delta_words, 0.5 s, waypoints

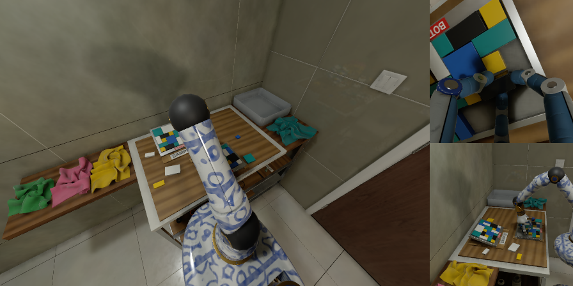R -46 664 459, 17 96 -23, -87 26 42, 28, tips 0 -20 147, 19 11 147, -20 12 147. Base. Head -30 48. Camera 710, 0 74 67, 100 0 0

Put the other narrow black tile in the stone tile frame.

R right 0 open 9t500494500i505503500m495503500 E501500
